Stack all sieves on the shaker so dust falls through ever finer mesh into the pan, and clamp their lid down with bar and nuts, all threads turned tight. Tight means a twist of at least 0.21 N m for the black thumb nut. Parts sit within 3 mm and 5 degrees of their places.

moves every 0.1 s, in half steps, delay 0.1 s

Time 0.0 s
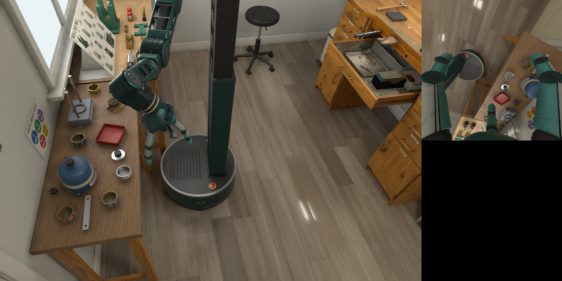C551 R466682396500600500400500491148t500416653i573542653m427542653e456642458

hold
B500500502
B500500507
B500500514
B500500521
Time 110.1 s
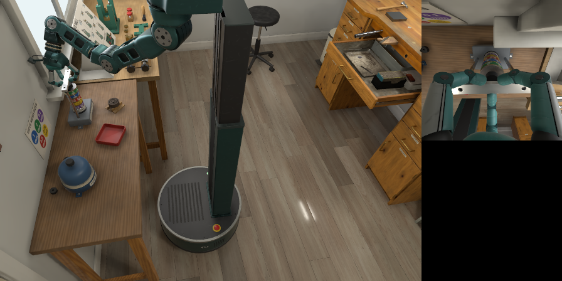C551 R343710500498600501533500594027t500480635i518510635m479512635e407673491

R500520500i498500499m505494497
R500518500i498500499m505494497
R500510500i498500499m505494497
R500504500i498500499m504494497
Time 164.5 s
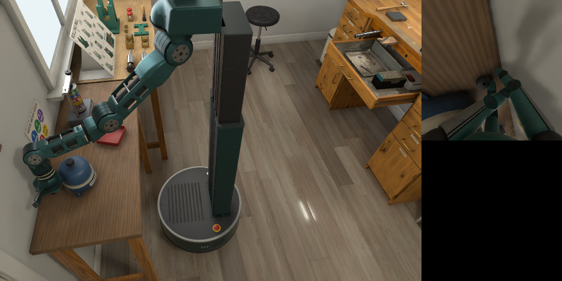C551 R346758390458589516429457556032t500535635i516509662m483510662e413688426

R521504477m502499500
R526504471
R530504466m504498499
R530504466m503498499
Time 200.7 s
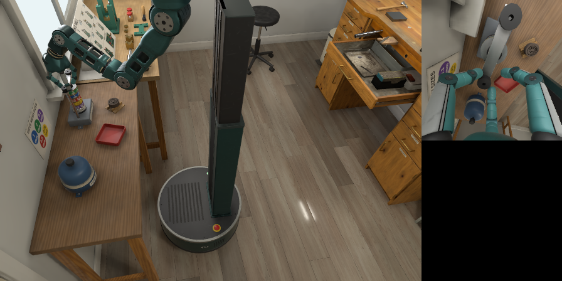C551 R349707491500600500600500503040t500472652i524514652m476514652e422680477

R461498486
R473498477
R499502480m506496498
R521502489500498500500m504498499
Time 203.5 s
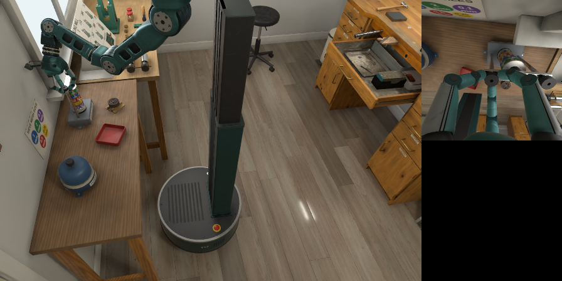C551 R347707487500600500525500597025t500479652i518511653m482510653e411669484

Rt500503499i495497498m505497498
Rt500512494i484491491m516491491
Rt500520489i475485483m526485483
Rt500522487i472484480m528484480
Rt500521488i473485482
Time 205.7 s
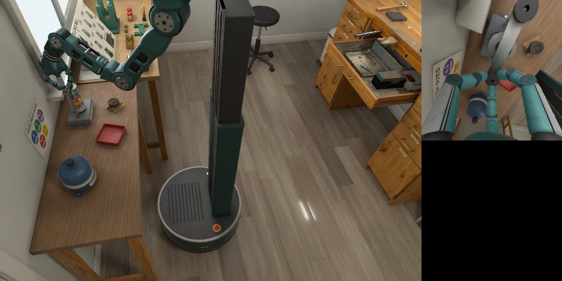C551 R347707487500600500600500503020t500482651i517510652m485508651e422680475

Rt500499500i500500501m499500500
Rt500499500i501500500
Rt500499499i501501499m499501499
Rt500499499i502501499m499500499
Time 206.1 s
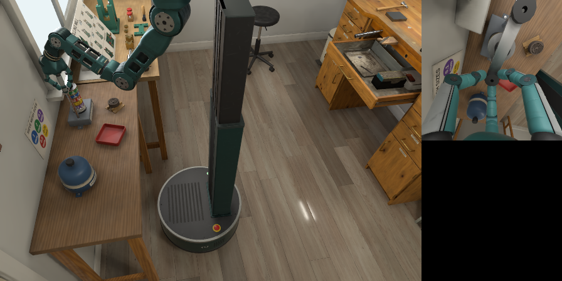C551 R347707487500600500600500502025t500479652i519511652m482510652e422680475

Rt500495500i505503500m495503500
Rt500493500m493504500
Rt500493501i504502500
R500500498t500497501
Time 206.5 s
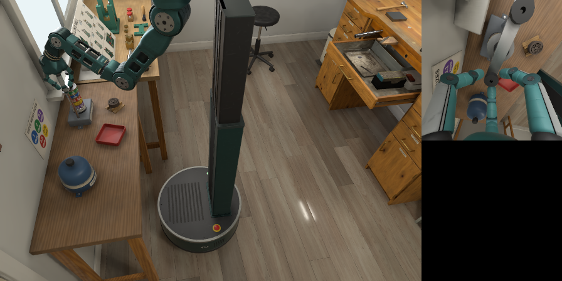C551 R347707488500600500600500502037t500472652i523513652m477513652e422680475

Rm499501501
hold
hold
hold
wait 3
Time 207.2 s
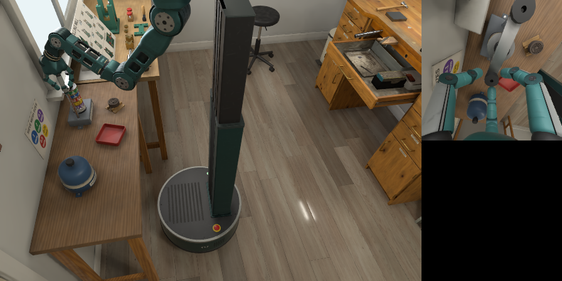C551 R347707487500600500600500502040t500472652i524514652m475514653e422680475

R500500498
hold
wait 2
R500500500500488500500
R500500500500472500500
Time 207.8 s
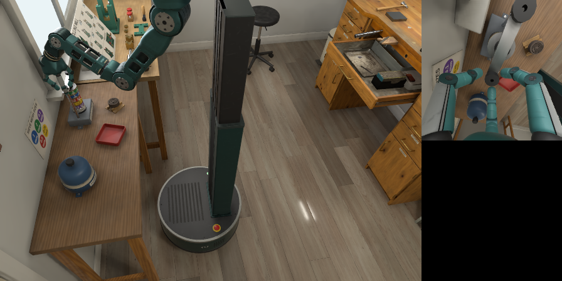C551 R347707487500600500600500503040t500472652i524514652m475514653e422680475

R500500502500452500500
R500500500500434498500
R500500500500426500500
R498500500500428500500
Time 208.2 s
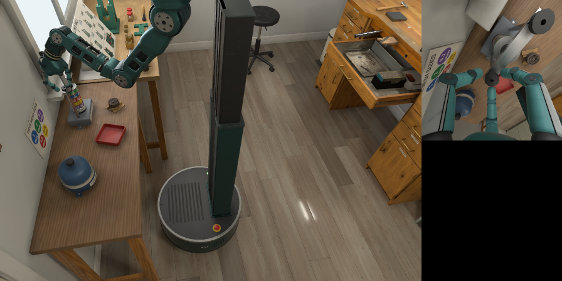C551 R347707487500600500591500542040t500472652i524514652m475514653e420678479

R500500502500444500500
R500498500498464500500
R500500500498482500500
hold
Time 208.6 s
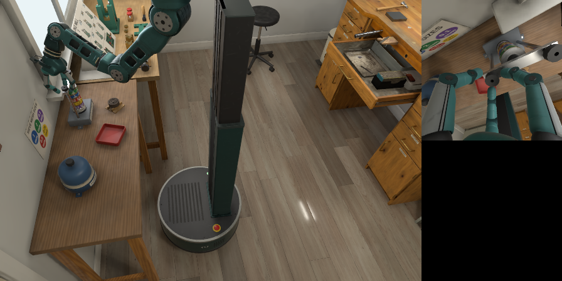C551 R347707487500600500569500572040t500472652i524514652m475514653e417675481

hold
Rt500503500i499499501m503498500
Rt500505500i497498501m505497500
Rt500505500i496498500
Rt500505500i495497500m505497500
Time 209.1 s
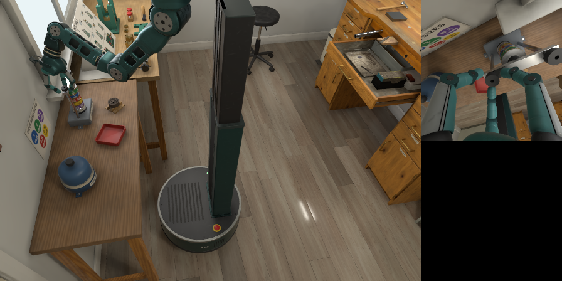C551 R347707487500600500568500573036t500474652i523513653m477513653e417675481

Rt500505500i495497500m505497500
Rt500505500i495497500m505497500
Rt500505500i495497500m505497500
Rt500504498i494496497m507496497
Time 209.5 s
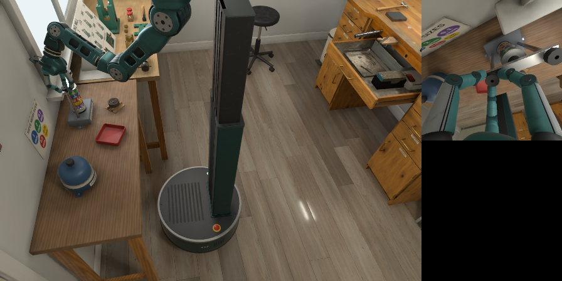C551 R347707487500600500569500573024t500480653i518511653m482510653e417675481

Rt500513494i483490490m517490490
Rt500521488i473485481m527484481
Rt500523487i471483480m529483479
R500498500500508500500i472484480
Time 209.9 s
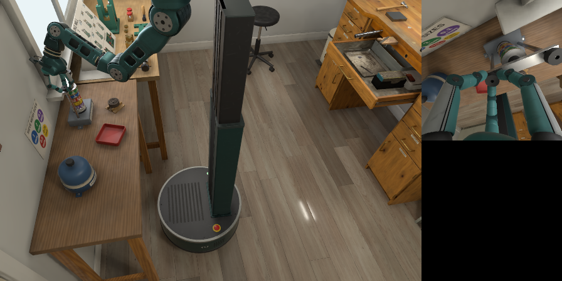C551 R347707487500600500569500573020t500482652i517510652m484509652e417675481

R500498500500518500500t500521488m528484480
R502498500500534500500
R502498500500548500500
R502498498500558500500
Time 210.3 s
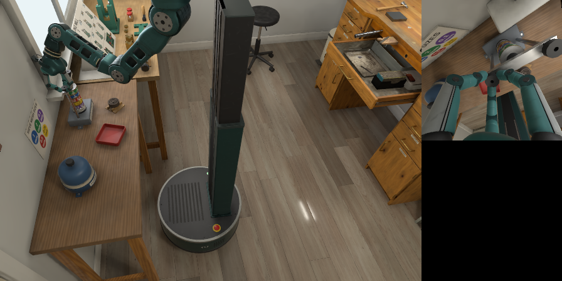C551 R347707487500600500581500559020t500483651i516509652m484509653e418676480

R504498496500564500500t500520489i474485482
R504498496502562500500
R500498496502556502500
R496498498502544502500t500524488i475486484
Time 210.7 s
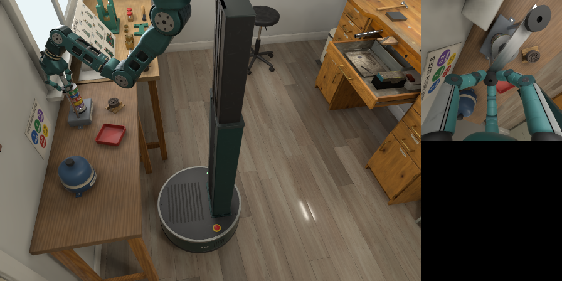C551 R348707487500600500599500515020t500480652i515509651m485509652e422680476

R496498500500530500500
Ri473484481m526485481
R500500502500506500500
hold
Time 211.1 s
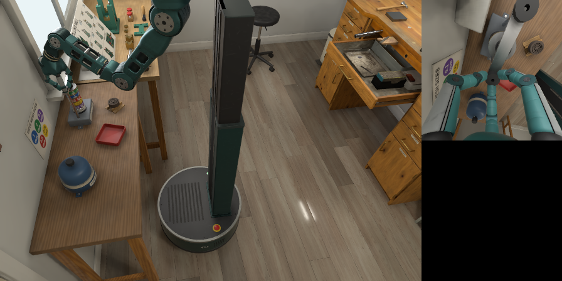C551 R347707487500600500600500503019t500483651i518510652m486508651e422680475

hold
Rt500511495i484491492m513492492
Rt500500499i499500500m500500501
Rt500499500i501500500m499500500
Rt500499500i501501500m499501500
Rt500499500i501501500m499501499
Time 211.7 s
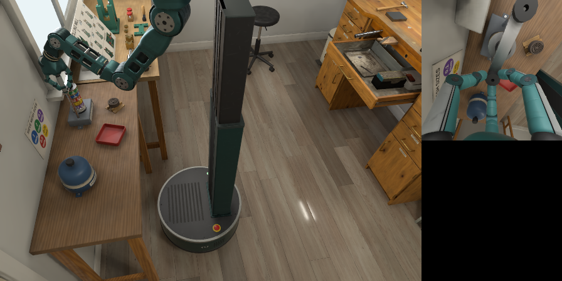C551 R347707487500600500600500502023t500481652i519511653m484509652e422680475

Rt500498500i502501500
Rt500492500i506503500m492504500
Rt500491500i504503500m491505500
Rt500494500
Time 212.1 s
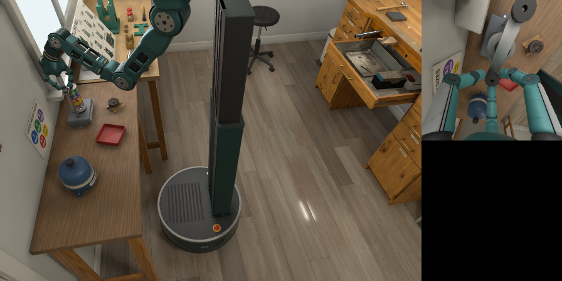C551 R347707487500600500600500502033t500475652i523513653m480512652e422680475

Rm497502501
hold
hold
R500482500t500494501i506503500m495503500
R502466500t500488501i511506500m490506500
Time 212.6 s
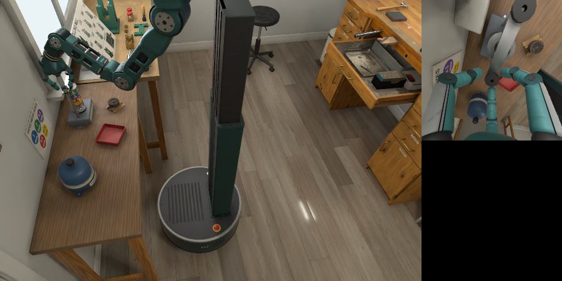C551 R347707487500600500600500502041t500471652i524514653m475515653e421679475

R506462504t500484501i514508500m486508500
R516468507500498500500t500488500
R541478510
R565486513
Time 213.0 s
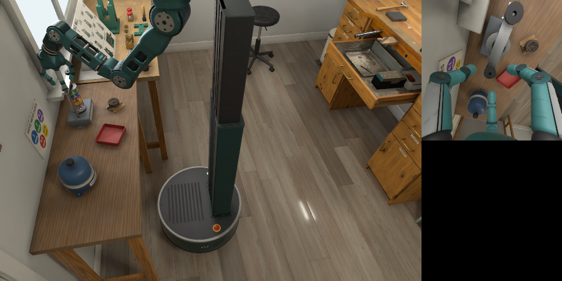C551 R350699488499600500600501503072t500455653i538522653m462522653e422680476

R583484514
R589480515500502498500
R571482512
R547488510
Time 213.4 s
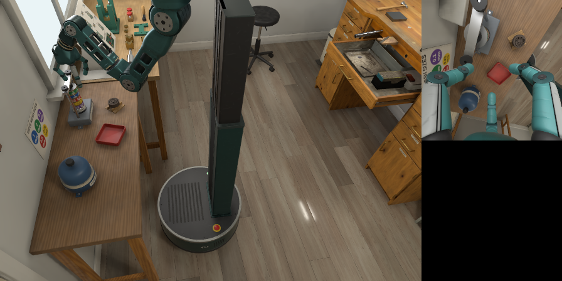C551 R367695491499600500600501502074t500454653i539522653m460523653e430685477

R522496505
hold
hold
R500500500
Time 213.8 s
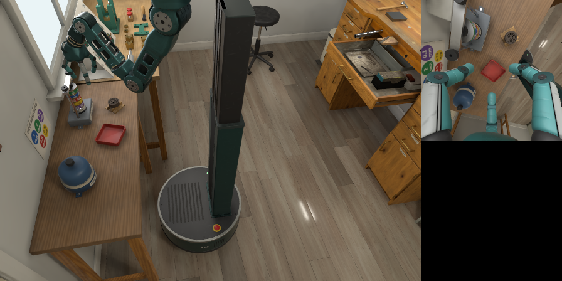C551 R372694492500600500600500502074t500454653i539522653m460523653e431685478

hold
hold
hold
hold
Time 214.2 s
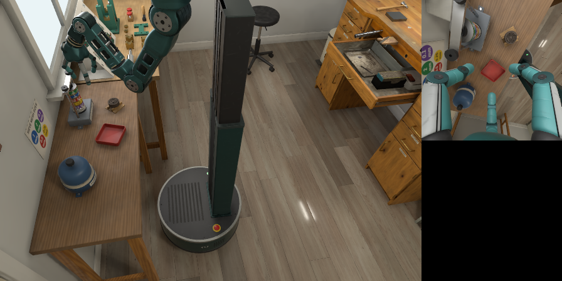C551 R372694492500600500600500502074t500454653i539522653m460523653e431685478

hold
hold
hold
hold
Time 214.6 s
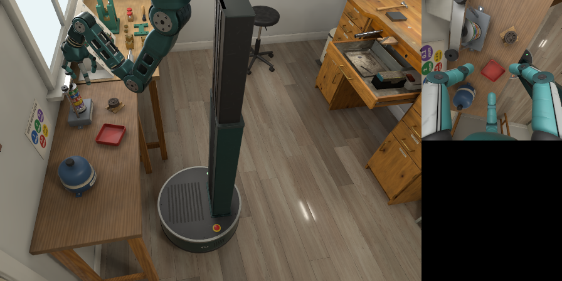C551 R372694492500600500600500502074t500454653i539522653m460523653e431685478

hold
hold
hold
hold
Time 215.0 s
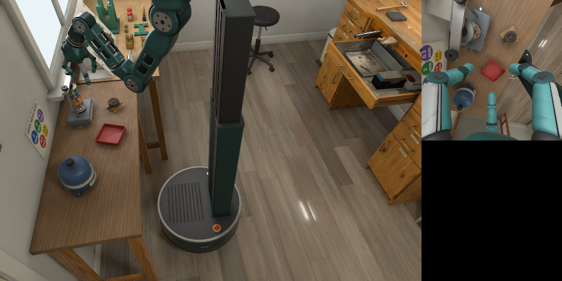C551 R372694492500600500600500502074t500454653i539522653m460523653e431685478

done
